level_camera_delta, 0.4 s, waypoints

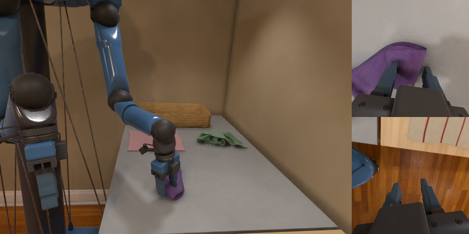R -244 322 439, 16 97 -17, 41 -23 -88, 40. L -1 479 744, 10 99 12, -63 16 -76, 52. Base. Camera 1306, 2 28 96, 100 -6 0

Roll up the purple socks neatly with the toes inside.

R500500500 L503510503503500497480 B500500500
